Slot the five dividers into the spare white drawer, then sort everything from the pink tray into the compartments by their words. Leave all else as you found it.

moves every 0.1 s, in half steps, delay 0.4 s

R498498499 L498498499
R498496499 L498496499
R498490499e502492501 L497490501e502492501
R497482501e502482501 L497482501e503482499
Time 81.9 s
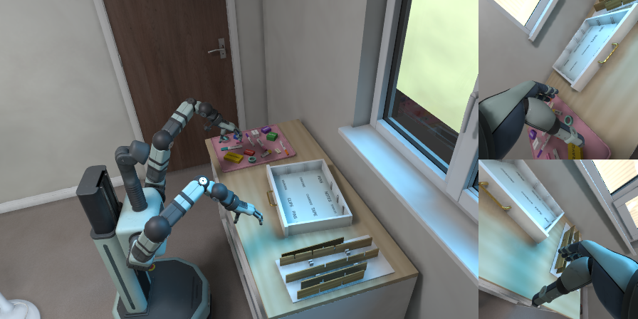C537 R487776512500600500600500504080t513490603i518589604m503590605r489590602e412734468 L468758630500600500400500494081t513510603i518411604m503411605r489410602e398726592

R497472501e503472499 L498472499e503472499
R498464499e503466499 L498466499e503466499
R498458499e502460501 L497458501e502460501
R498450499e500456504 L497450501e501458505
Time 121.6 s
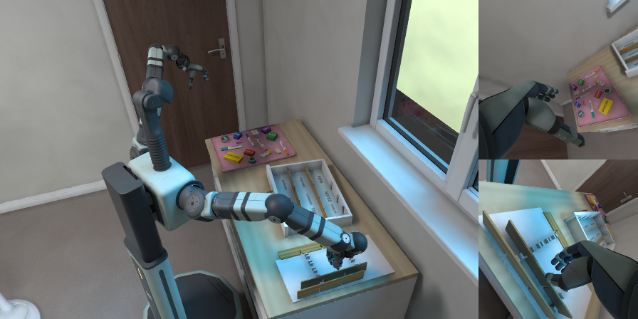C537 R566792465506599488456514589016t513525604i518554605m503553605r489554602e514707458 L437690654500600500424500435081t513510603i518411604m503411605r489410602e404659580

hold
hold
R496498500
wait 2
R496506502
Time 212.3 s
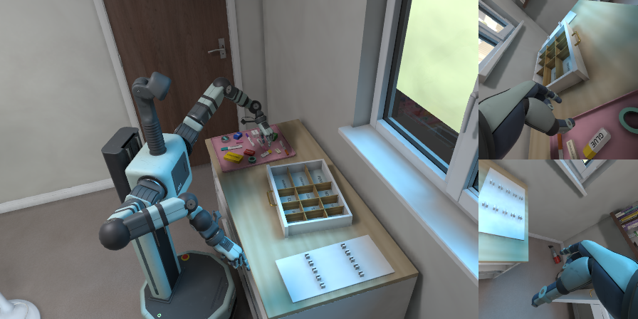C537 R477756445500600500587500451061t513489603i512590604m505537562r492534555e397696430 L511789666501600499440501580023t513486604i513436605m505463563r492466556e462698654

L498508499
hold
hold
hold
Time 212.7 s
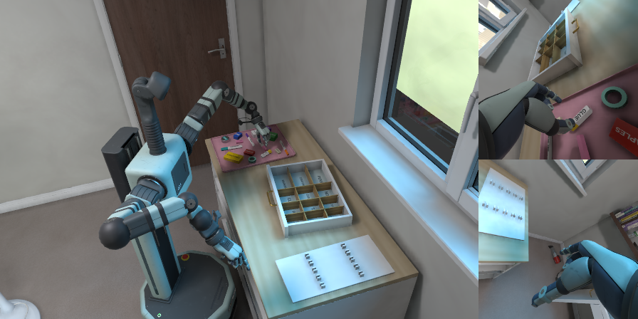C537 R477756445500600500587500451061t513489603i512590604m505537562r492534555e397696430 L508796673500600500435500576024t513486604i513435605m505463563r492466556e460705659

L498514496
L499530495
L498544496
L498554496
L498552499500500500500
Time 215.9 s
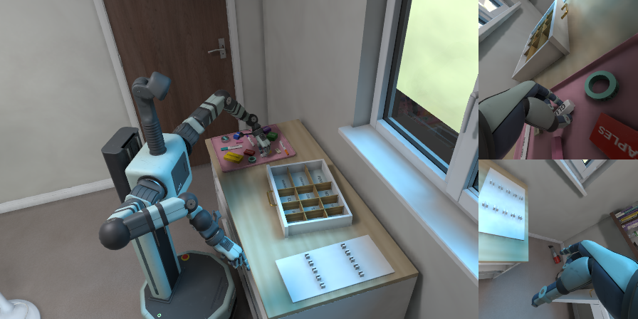C537 R477756445500600500587500451061t513489603i512590604m505537562r492534555e397696430 L509814672500600500435500576010t513477604i513446605m505463560r492466554e461717662

L498466499
L498442499m500500497r500500498
L499420495
L502408480499500502500e497428477
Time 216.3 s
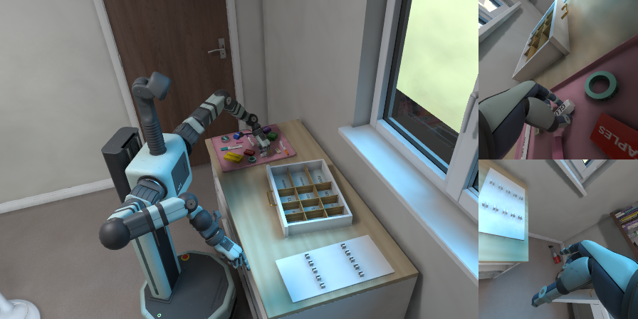C537 R477756445500600500587500451061t513489603i512590604m505537562r492534555e397696430 L509812672500600500435500576010t513477604i513446605m505463557r492466551e461716661

L509410461496500502500m500499499r500499499
L518438434495500504500
L527472409493498508500
L531492397493498508500
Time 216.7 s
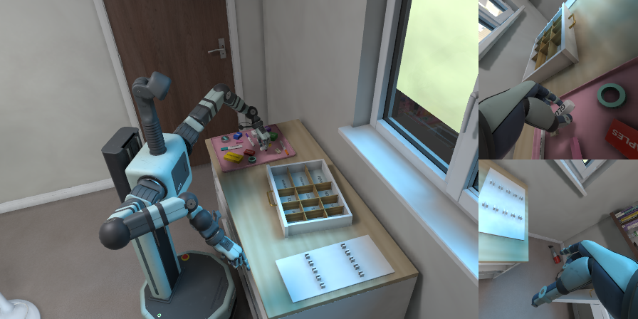C537 R477756445500600500587500451061t513489603i512590604m505537562r492534555e397696430 L509797670500600500435500576010t513477604i513446605m505463554r492466550e461704658

L531498397493498508500
L530498399491498507500
L529498396491498507500
L529498396491500507500
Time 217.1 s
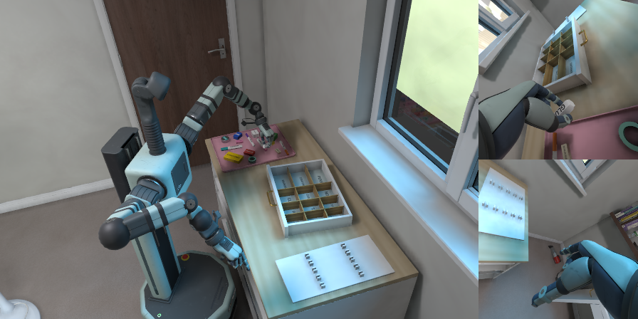C537 R477756445500600500587500451061t513489603i512590604m505537562r492534555e397695430 L515788652495600495434501575010t513477604i513446605m505462554r492465549e466693648

L527498397491500507500
L527498397492498505500
L522498397494498506500
L520498396493498508500
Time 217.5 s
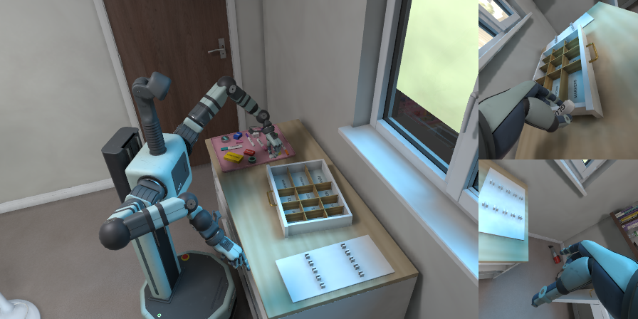C537 R477756445500600500587500451061t513489603i512590604m505537562r492534555e397696430 L522788629490599489433501574010t513477604i513446605m505462554r492465549e472690639

L519498395491498507500
L518498396492498505500
L516498395492498505500
L513498396491498507500
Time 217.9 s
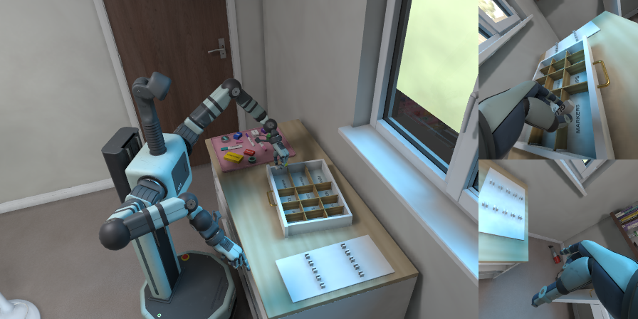C537 R477756445500600500587500451061t513489603i512590604m505537562r492534555e397696430 L527788606485598484432501573010t513477604i513446605m505462554r492465549e478690629

L510500397491498507500
L509498396492498505500
L509498396492498505500
L509498396492498505500
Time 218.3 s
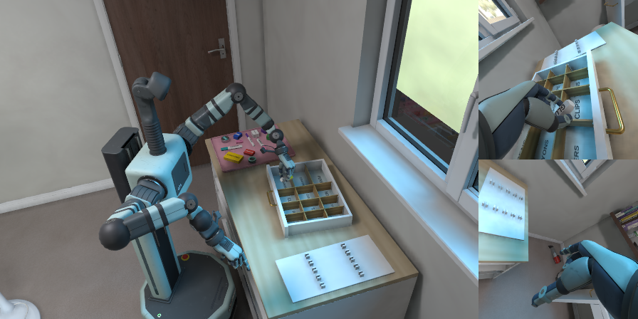C537 R477756445500600500587500451061t513489603i512590604m505537562r492534555e396696430 L531788582480596478431502572010t513477604i513446605m505462554r492465549e482691619

L509500396491498507500
L508498400491498507500
L507500411492498505500
L503506437
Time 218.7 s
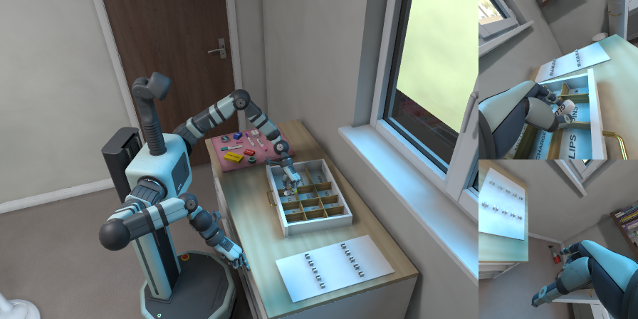C537 R477756445500600500587500451061t513489603i512590604m505537562r492534555e396696430 L534788559476593473430503571010t513477604i513446605m505462554r492465549e486694608

L500512465497500501500
L499508486
hold
hold
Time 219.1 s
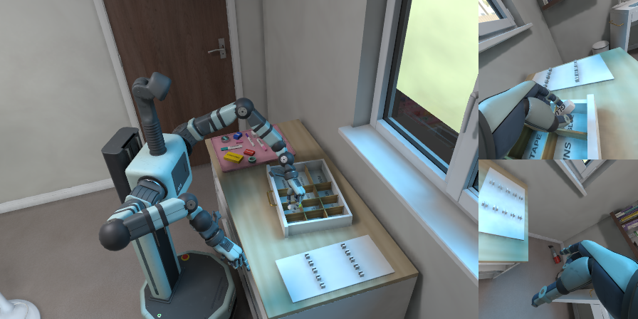C537 R477756444500600500587500451061t513489603i512590604m505537562r492534555e396696430 L535789539473591468429503570010t513477604i513446605m505462554r492465549e489699598

hold
hold
hold
hold
hold
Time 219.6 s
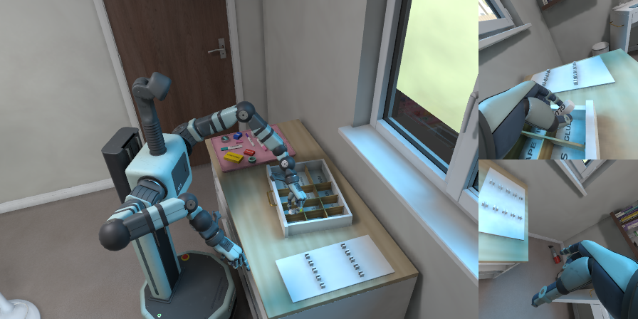C537 R477756445500600500587500451061t513489603i512590604m505537562r492534555e396696430 L535790537473591468429504570010t513477604i513446605m505462554r492465549e490700597

L500498504
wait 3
L497500501497502498500
L496504500496504495500
L496510500497506493500
L496516500496506495500
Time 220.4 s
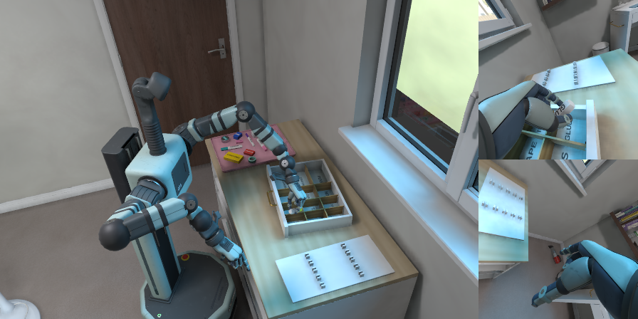C537 R477756445500600500587500451061t513489603i512590604m505537562r492534555e396696430 L536790537473591468429504570010t513477604i513446605m505462554r492465549e490700597

L497520501
L497524501498500499500t502493499r500499499
L497526501
L499526502
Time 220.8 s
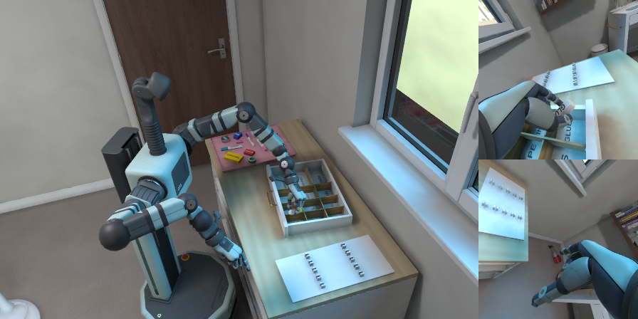C537 R477756445500600500587500451061t513489603i512590604m505537562r492534555e396696430 L535792537475591466432508573010t513477604i513446605m505462554r492465549e491703598

L498526503
L496524502
L497524501
L499524502
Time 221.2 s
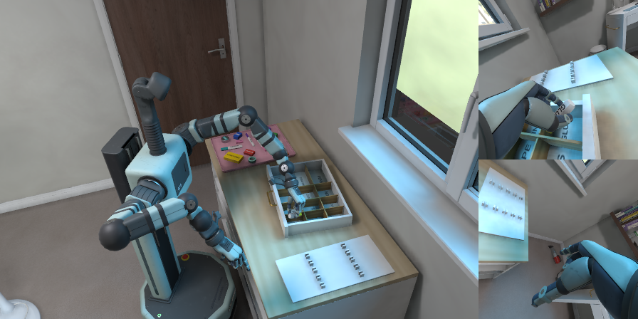C537 R477756445500600500587500451061t513489603i512590604m505537562r492534555e396696430 L535798537475590465432509573010t514477605i513446605m505462554r492464548e492708597

L499520502
L499518502t500495499i501505499
L499510502t500498500i500502500
L499504502t500501500i500499500
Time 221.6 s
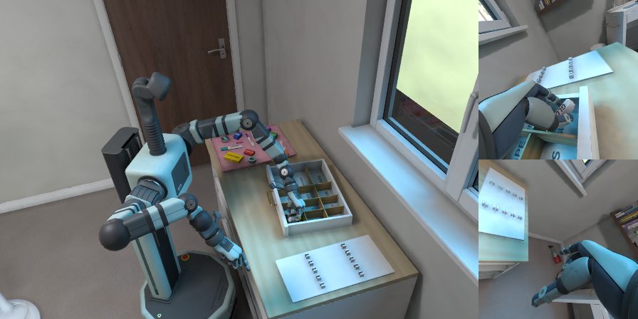C537 R477756445500600500587500451061t513489603i512590604m505537562r492534555e396696430 L535803537475590465432509573010t514477605i513446605m505462554r492464548e493712597

hold
Lt500501500i500499500
Lt500501500i500499500
Lt500502500i500498500
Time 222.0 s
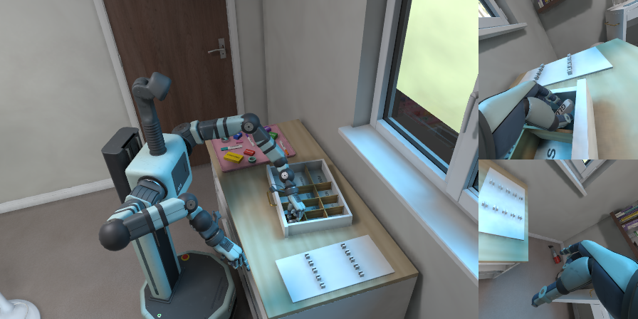C537 R477756445500600500587500451061t513489603i512590604m505537562r492534555e396696430 L535807537475590465432509573011t514478605i513445605m505462554r492464548e494715597

Li500498500m500500502r500501501
Lt499501500i500498500m500501505r500501504
Lm500500505r500502505
Li500499500r500501505
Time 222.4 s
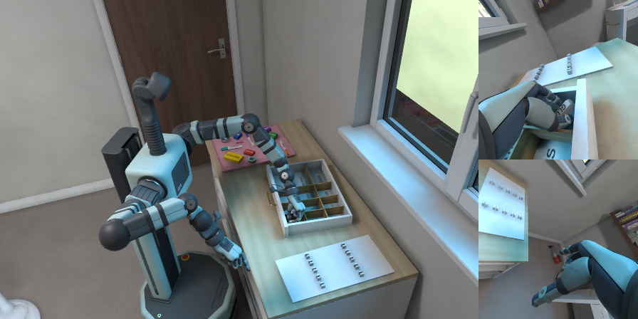C537 R477756445500600500587500451061t513489603i512590604m505537562r492534555e396696430 L535807537475590465432509573013t514479605i513444605m505462554r492464548e494715597

Lm500500502
Li500499500
Lm500500501
Lm500500501
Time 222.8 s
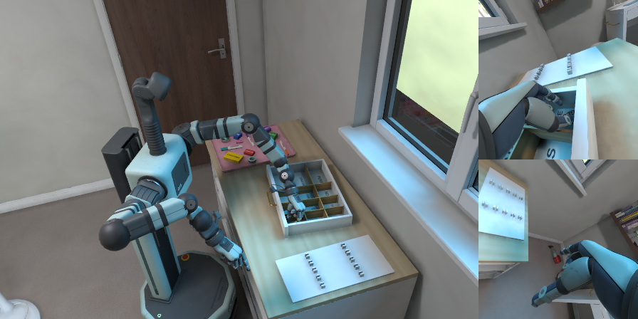C537 R477756445500600500587500451061t513489603i512590604m505537562r492534555e396696430 L535807537475590465432509573015t514480605i513442605m505463558r492466552e494715597

L499496502
L499486502i499499500
L496470502
L496450502m500500501
L499434506t499501500i500499500
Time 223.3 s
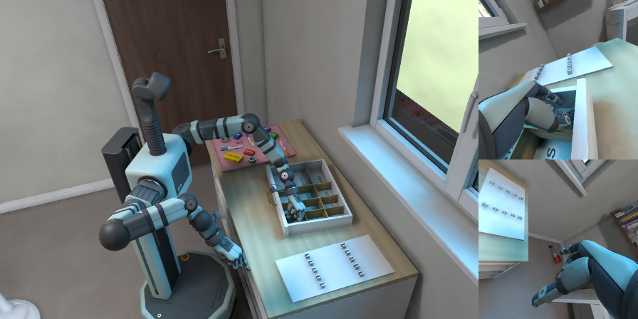C537 R477756445500600500587500451061t513489603i512590604m505537562r492534555e396696430 L535807537475590465432509573015t513480605i513442605m505463560r492466554e494715597

L500430528503496499500t499505500i500496500m500500502r500500501
L499436556504490498500t499508500i500493500
L502460583507486497500t500511500i500490500r500500501
L503486597508484498500t500512500i500489500
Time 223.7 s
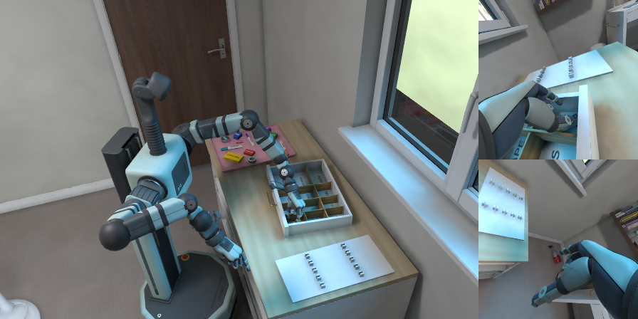C537 R477756445500600500587500451061t513489603i512590604m505537562r492534555e396696430 L535799537475590465432510573016t513480605i512441605m505463560r492466554e492706598

L503498604508482498500t500510500i500491500
L505500605509482496500
L503500604509482496500
L500498602509482496500
